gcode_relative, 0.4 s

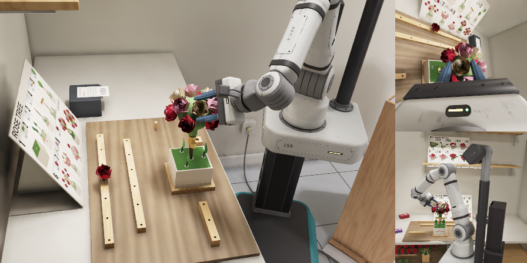R 422 -323 300, -34 -76 -55, -62 -25 74, 45. Base. Camera 1344 -227 870, -82 -9 -57, -16 98 8

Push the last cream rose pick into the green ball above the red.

G91 G1 X-0.8 Y-0.2 Z-0.5 A0.2 B0.1 C0.0 S43.6
